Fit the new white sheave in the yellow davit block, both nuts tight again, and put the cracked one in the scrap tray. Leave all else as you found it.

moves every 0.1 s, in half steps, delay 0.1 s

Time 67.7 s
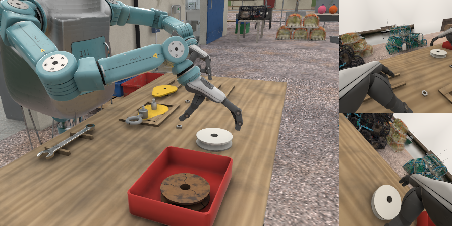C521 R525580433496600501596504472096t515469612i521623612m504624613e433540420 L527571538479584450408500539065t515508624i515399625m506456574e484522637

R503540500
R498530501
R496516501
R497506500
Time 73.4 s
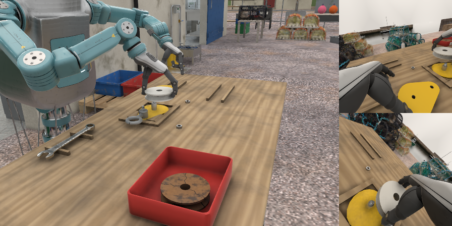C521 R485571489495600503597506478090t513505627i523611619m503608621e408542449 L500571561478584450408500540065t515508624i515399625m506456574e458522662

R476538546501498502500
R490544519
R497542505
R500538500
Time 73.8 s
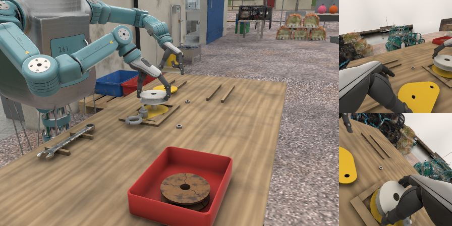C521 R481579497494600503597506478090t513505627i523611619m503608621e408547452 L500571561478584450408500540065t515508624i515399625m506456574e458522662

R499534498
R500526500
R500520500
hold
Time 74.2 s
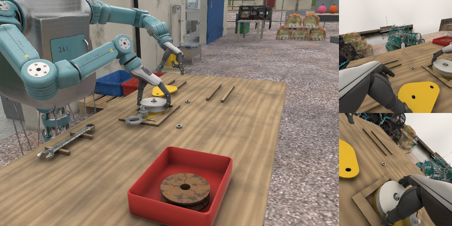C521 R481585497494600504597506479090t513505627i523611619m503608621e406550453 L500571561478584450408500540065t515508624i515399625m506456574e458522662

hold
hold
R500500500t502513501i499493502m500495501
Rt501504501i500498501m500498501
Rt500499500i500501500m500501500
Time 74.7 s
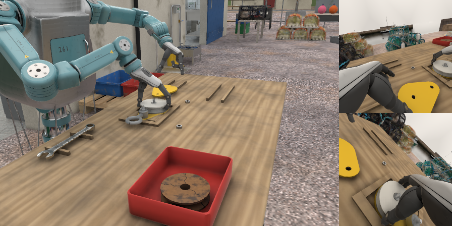C521 R481586497494600504597506479090t513505627i523611619m503608621e406551453 L500571561478584450408500540065t515508624i515399625m506456574e458522662

Ri500502499m500501499
Rt499500500i500502498m500502498
R500496500t500499500i500502498m500502498
R500476500t500494498i500507495m500507495e508486494 L497504500
R500456503t501479492i499513491m501514491e513476494 L497508500
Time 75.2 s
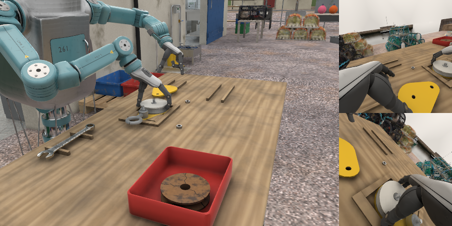C521 R481586497494600504597506479096t513501626i523614617m503611620e406551453 L500571561478584450408500540065t515508624i515399625m506456574e458522662

R503444519502504499500t503470487i498513491m502520486 L496514501500498500500
R505444540503506497500t502475488i498509494m501513493 L494516500
R511464569505508496500t501485492m501504499 L494518500
R515490589505510493500m500497504 L494518500500498500500
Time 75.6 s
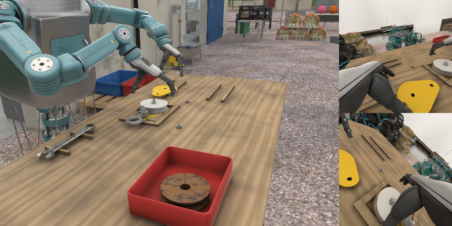C521 R481576501495600505597506477096t515475616i522627608m504629608e410547454 L499574561479584450408500539065t515508624i515399625m506456574e458523662

R517504601505512493500i500499501m500495504 L494518500
R516506602505514493500t499500498i500497502m500496503 L494516500
R516506602505514493500t500500499i500496504e536504580 L494516500
R513510596505512493500i500496503e529502575 L494516500500498500500
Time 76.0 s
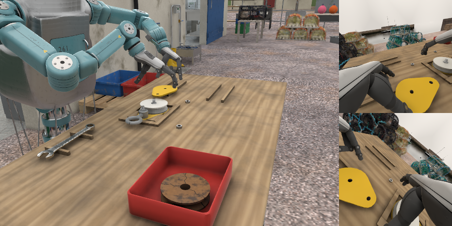C521 R485575521500600509595503468096t515469613i521628609m504626612e418549469 L498577561479584450408500538065t515508624i515399625m506456574e458524661

R509522566503508495500i500498503e513506549 L496514498
R505532530e501506520 L496510498
R501526507502500499500e497502500
R501510502i500499500
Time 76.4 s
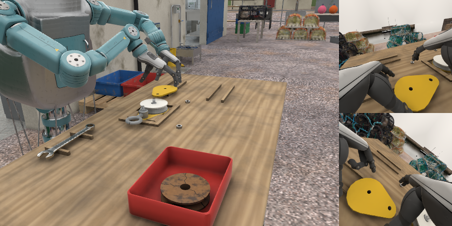C521 R487578535504599511593500463096t515470612i521624612m504624613e422549480 L497580561480584450407500538065t515508624i515399625m506456574e458525661

hold
hold
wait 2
R500506500t500502501i500498502m500498502 L500508500
R500514500t500507504i500492506m500492506 L500518497
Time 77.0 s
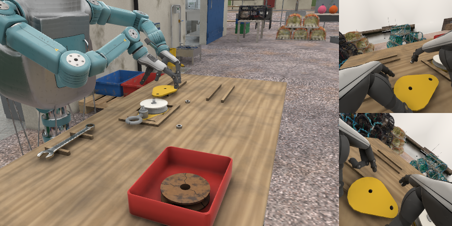C521 R487581536504599511593500463096t515470612i521623612m504624613e422549480 L497581561480584450407500538065t515508624i515399625m506456574e458525661

R500522500t500512507i500488508m500489508 L498526494
R500524500i500488508m500488508 L498528491
R500526500i500488507m500488507 L498528491498498501500
R500526500t500503502i500489506m500488505 L497524490
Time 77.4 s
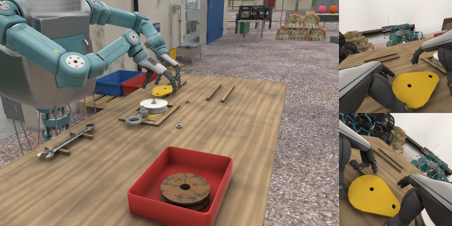C521 R487584536504599511593500463096t515479618i521613620m504614621e421551480 L497585560480584450407500538065t515508624i515399625m506456574e458528660

R500520500t500503502i500487504m500488503 L495516491
R500512500t500505503i500489502m500489501 L496508493
R500506500t500507503i500490500m500488500
Rt500511503m500489500 L500500497
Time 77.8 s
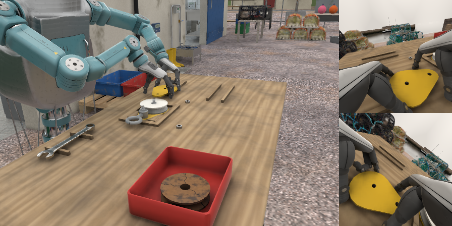C521 R487588536504599511593500463096t515483621i521599626m504602625e420553480 L496589558480584449407500537065t515508624i515399625m506456574e459531658

Rt500512502i500498498m500488500
Rt500510501i500495499m500488500 L500500500
Rt500511500i500490500m500489500
Rt500512500i500489500m500495500
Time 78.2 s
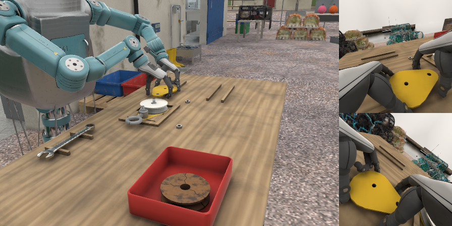C521 R487589536505599511593500463077t515497624i521591626m504587625e420553480 L496589558480584449407500537065t515508624i515399625m506456574e459531658

Rt500512500i500496500m500496500
Rt500503500i500501500m500499500
Rt500502501i500499500m500498500
Rt501506500i500493499m500497499 Lt500494500i500506500
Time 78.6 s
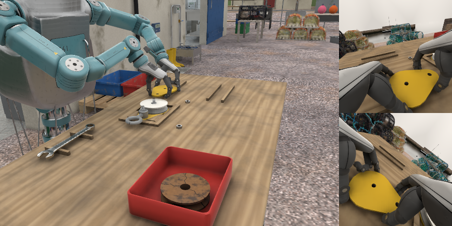C521 R487589536505599511593500463060t515507624i521585626m505581625e420553480 L496589558480584449407500537065t515508624i515399625m506456574e459531658

Rt501510500i500490499m500496499
Lt500499500i500502500
Rt500512499i500490499m500495500 Lt501494502i501505502m500500499
Rt500512499i500489499 Lt501489503i501510503m500500497
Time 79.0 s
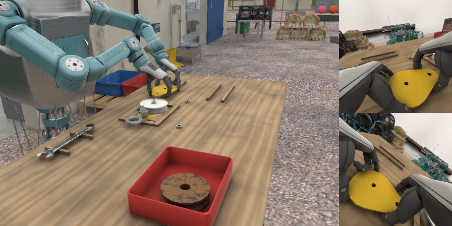C521 R487589536504599511593500463057t515509625i521583625m505578624e420553480 L496589558480584449407500537062t515506624i515401625m506456574e459531658

Rt501513499m500496500 Lt501485503i501514503
R500496500i500489499 L499498498m500500497
R500490500 L499492498m500500497
R500474500 L499476498m500500497
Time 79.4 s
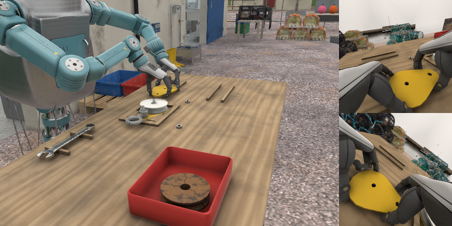C521 R487589536504599511593500463055t515509624i521582625m505576625e420553480 L496589558480584449407500537061t515505625i515402626m506456571e459531658

R500450500 L499450498m500500497
R497434490502502499500 L497434487t502487502m500500497
R493436467e508474469 L493434464500502500500
R488454439 L491450437t503487502m500500497
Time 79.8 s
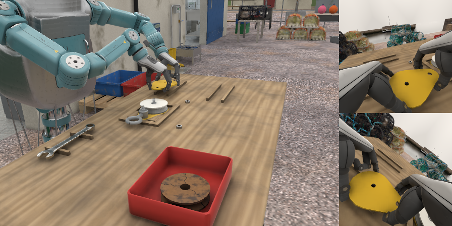C521 R487580535505599511593500462054t514510624i521582625m505575625e421550479 L496581557480584449407500537060t513504625i515402626m506456567e459528659

R486476418500502500500 L487474414500504500500e545520436
R482494405 L484492401e548528420
R480500402500502500500 L482500398500502500500m500499498e546532412
R480500402500502500500 L482500398500502500500e539532407
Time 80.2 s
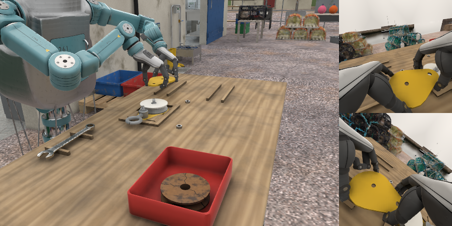C521 R484574519505599512592500461054t514510624i521582625m504575625e417548466 L494574542479584450408500538060t513504625i515402626m506456564e467531648

R480500402 L483500399e532528405
R481500401500502500500 L483498399499502498500e526524404
R480502402498504501500 L482500398499504498500e521520401
R482504408 L484502404
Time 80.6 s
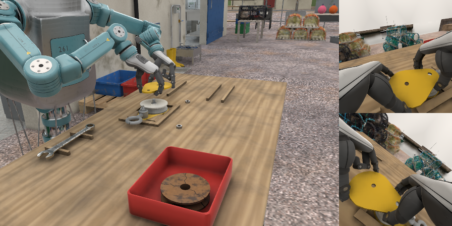C521 R481575501505599512592500460054t514510624i521582625m504575625e407548451 L490575524478584450408499540061t513504625i515402626m506455563e474537628

R484510419500502500500t503512499 L486510418500502500500
R488518442 L489516441t504487502i500513502
R492520472 L494520471
R498516494 L499516493
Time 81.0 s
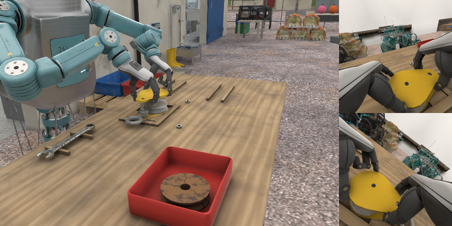C521 R477577482505599511591500458054t515510624i521582625m504575625e397547442 L487576504477584451409500541061t513504625i514402626m506455563e476540612

R500508503
L500500500
hold
hold
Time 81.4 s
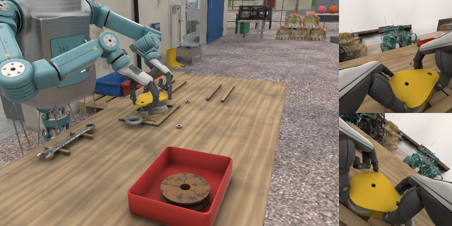C521 R477579481505599511591500458054t515510624i521582625m504575625e395548442 L487579503477584451409500542061t514505625i514403626m506455563e475542611

R500502503503500500500 L500498500502500499500
R500506500506500498500t503511500 L500498500504500499500
R500508500 L500502500504500499500
R498508501 L500506500
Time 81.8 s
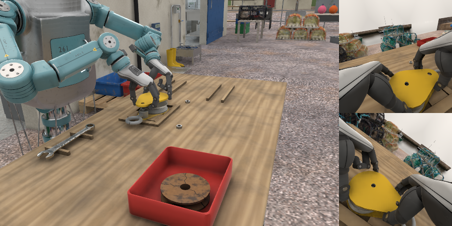C521 R477580481506599514591500458054t515510624i521582625m504575625e395548442 L487579503478585452409500542061t514505625i514403626m506455563e476541610

R500508503 L500506500
L500504500
hold
R500500503
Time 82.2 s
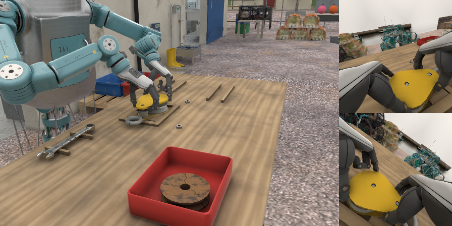C521 R477581481506599514591500458054t515510625i521582625m504575625e394549442 L487581503478585453409500542061t514505625i514403626m506455563e475542610

hold
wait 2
R501500502 L500502500
R501504502 L500504500
R500508503 L500508500498500501500
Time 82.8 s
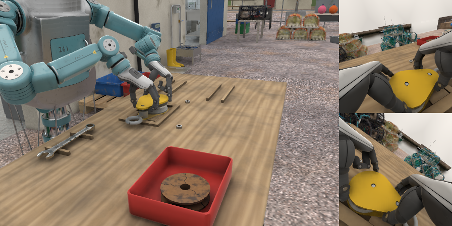C521 R477582481506599514591500458054t515510625i521582625m504575625e394549442 L487581503478585453409500542061t514505625i514403626m506455563e475542610

R498510501497500500500 L499510498
R498508501 L499508498
R500506503 L500506500
hold
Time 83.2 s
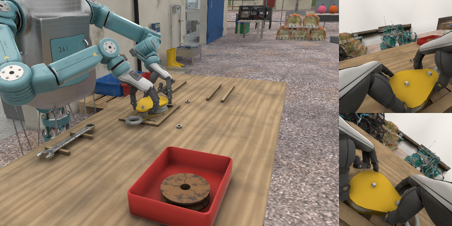C521 R477584481506599513591500458054t515510625i521582625m504575625e393550442 L487583503478585452409500542061t514505625i514403626m506455563e475543610

L498500501
hold
hold
hold
R500500500
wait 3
Rt502507500i500493500m500499500 L499500498t503492501i501507501
R500498500t500501500i500499500m500499500 Lt500499500i500501500
Rt500499500i500501500m500501500 L500498497t500501500i500499500
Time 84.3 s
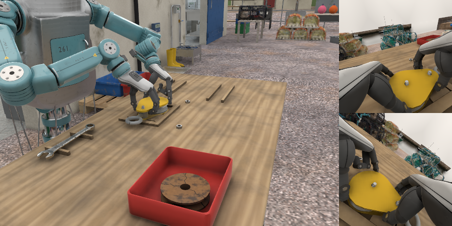C521 R477584481506599513591500458054t515509625i521582625m504575625e393550442 L487584503478585452409500542061t514505625i514402626m506455563e475544610

Rt500499500i500501500m500502500 Li500499500
Rt500498500i500502500m500503500
Rt500498500i500502500m500503500
Rt501493500i500507500m500512500
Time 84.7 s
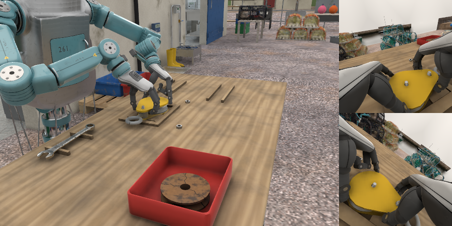C521 R477584481506599513591500458059t515507625i521585625m504577625e393550442 L487583503477585452409500542064t513507624i513400625m506455563e475544610

Rt500490500i500512500m500517500
Rt500493500i500508500m500514500 Li500501501
Rt500498500i500503500m500507500 Lt501498501
hold
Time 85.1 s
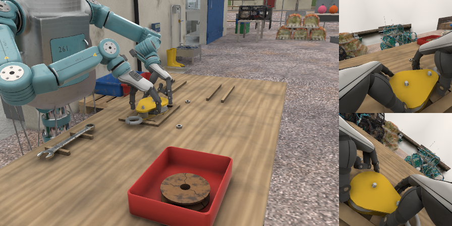C521 R477584481506599513591500458081t515498625i521595625m504593625e393550442 L487583503477585452409500542065t513507624i513400625m506455563e475544610

Li500502501
R500496500 L500500503
R500492500 L502496506
R500480500 L505486512t501498501
R500462500 L507464515
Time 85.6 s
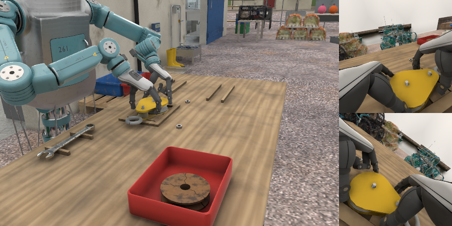C521 R477583481506599513591500458079t515500625i521594625m504594625e394550442 L487583503477585452409500542063t514506625i513402626m506455563e475544611

R500452500 L506452516t501500500i500498500m500501502
R500456500 L506452513t500502500i501497500m500501506
R500468500 L503464510
Li501498500m500500506
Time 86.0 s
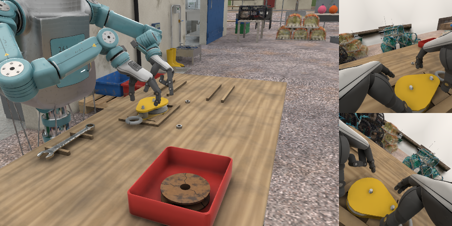C521 R477575481506599513591500458079t515500625i521594625m504594625e396547442 L489575506478585452409500542062t515505625i514401626m506456565e476539613

L500496500t501502500m500500506
hold
R500500500
hold
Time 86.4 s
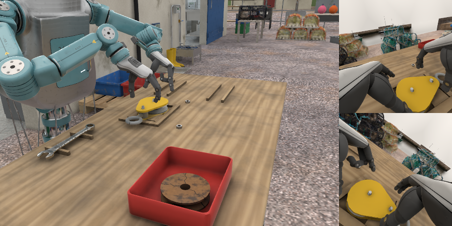C521 R477573481506599513591500458079t515500625i521594625m504594625e396546442 L489572507478585452409500542065t515508624i515400625m506456572e477538614

Rt500499500i500501500m500497500 Lm500500501
Rt500496500i498504500m500482494
Rt500492499i496508499m501458475
Rt500490498i495510498m501456458
Rt500492498m501470457
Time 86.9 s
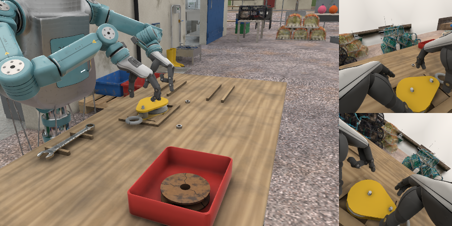C521 R477573481506599513591500458075t515496625i519599625m505574618e396546442 L489572507478585452409500542065t515508624i515401626m506456574e477538614

Rt500495499m500490475
Ri499501500m501497489
Rm500499496
hold
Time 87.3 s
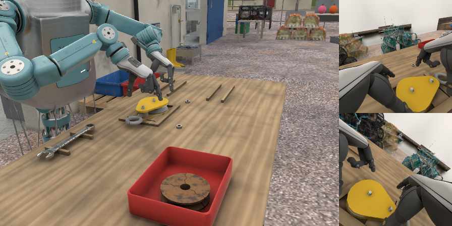C521 R477573481506599513591500458072t515488623i516606623m506544578e396546442 L489572507477585452409500542065t515508624i515401626m506456574e477538614

R502500499t500507502i500498501 L501500502t500498500
R512502487502498499500t500512502i499493502 L515500508503502497500t500493500i501504500
R528502471504496499500t500515501i499489502 L533502514506506495500t500489500i501509500
R543504455506494498500t500512498i500488501 L551504523511510491500t499489496i500508499
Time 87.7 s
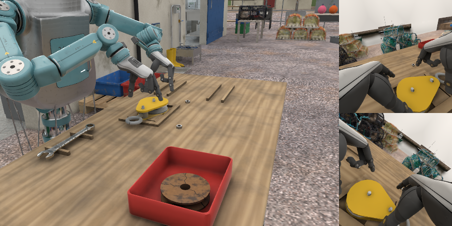C521 R478573480506599513591500458065t515493624i515604624m506544575e396546441 L490572507478585453409500542061t515506625i515402626m506456574e477538614

R553504445506492495500t500509493i500488496 L561504529517512489500t500489491e511466509
R558506438506492495500t500509487i500490492 L567504530518512487500t500488484i499505491e511464507
R559506437506492495500t501510484i500489485 L568504531515512487500t501490485i501510483e510470505
R559506440506492495500t501510488i501490486 L566506531515512487500t501489490i501511483
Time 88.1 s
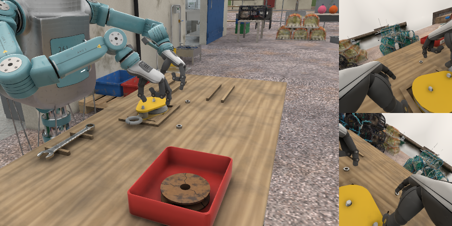C521 R488574470507598518593500463042t515508619i515587622m506544575e397544440 L502574513481591463413502549041t516490617i515412624m506456574e479532616

R557506441506492495500t501512493i501490490 L564508530517512489500t501488495i501509489
R550514447506494495500t501510498i502490496 L551518523514510491500t500492499i501510497
R540526458503496495500t500505499i501492499 L534532516509506492500i501505500
R525538474502498496500 L515540508505504496500t501500500i501505500
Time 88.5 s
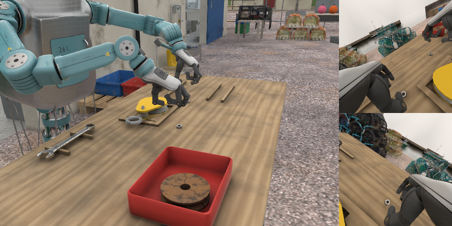C521 R500576458509597523595499468022t517522607i516574608m506544575e401542442 L515576520486596475418503557021t517477606i516426608m506456574e480528616

R511540491 L505538503t500501500i500503500
R502538499 L500532500
R500528500t501502500e498504501 L500526500t500502500i500501500
R500518500t500500499i500497499m500500499 L500516500t500498499i500503499m500500499
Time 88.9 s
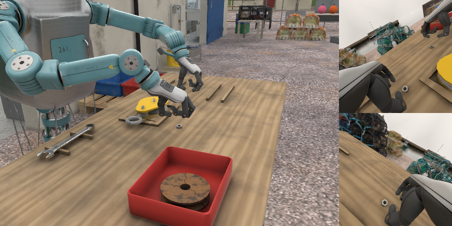C521 R503583455510597524595497469018t516523606i517569608m506543575e403544445 L517584521487596477419503558018t517477607i517431608m506456574e479532615

Rt500499500i500499500 Lt500499500i500501500m499500500
Rt500499500 Lt500498499i500502499m500500499
Rt501501500i500501500 Lt500499500i500499500m500500501
hold
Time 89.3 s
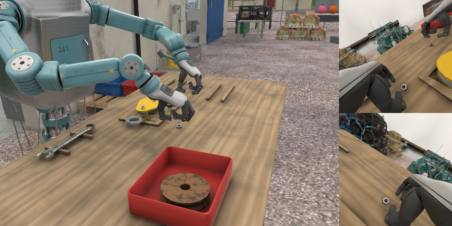C521 R503586455511597524595497469017t517524606i517568608m506543574e403544445 L517586521487596477419503558016t517475606i517433607m506456574e479533615

R501504504t500502500 L499504496
R506516516500498500500 L494516484500498500500
R509528523 L491528477
R508536519 L493534480502498499500
R506532510 L495532488
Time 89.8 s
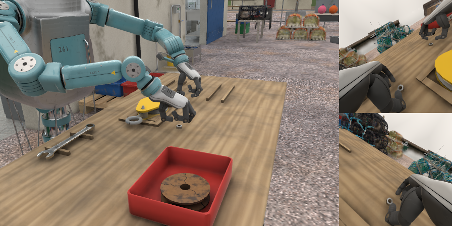C521 R504589457510597524595497470016t517525606i517569608m506543574e404545446 L516589518487596477418503558016t517475606i517432607m506456575e478534612

R503524503 L498526494
R500516500 L499516498
hold
hold
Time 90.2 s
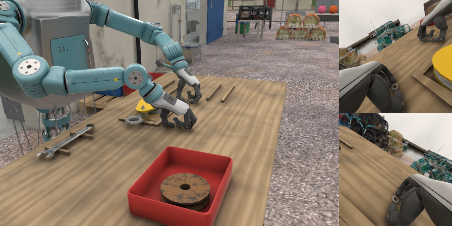C521 R505594459511597524595497470015t517526606i517569608m506543574e404547448 L515593516488597477418503557016t517475606i517432607m506456575e477537610

Rt500499501
Lt501500501
Rt500500501i500498500 Lt501499501i500501500
Rt500504501i500495500 Lt501496501i501505500
Li500505500
Ri501495500m500500501 Li500505500
